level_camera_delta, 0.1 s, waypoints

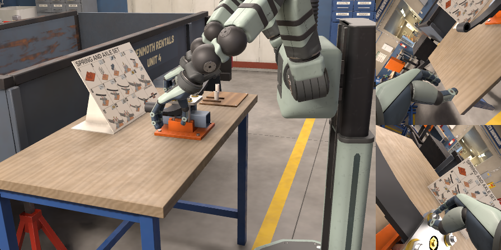R -67 449 1556, -3 100 1, -96 -4 29, 5, tips 13 27 104, 13 52 105, 5 38 52, -9 36 47. L -50 390 1096, 0 100 1, 94 0 -34, 40, tips 37 -22 103, 17 -75 105, 6 -75 107, -11 -74 102. Base. Camera 1388, -1 34 94, 100 3 0

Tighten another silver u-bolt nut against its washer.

R500500500500533500495t508533483i507468482m500500500r500499501 L500500500500499500501t500500500i500500501m500501500r500499500 B500501501
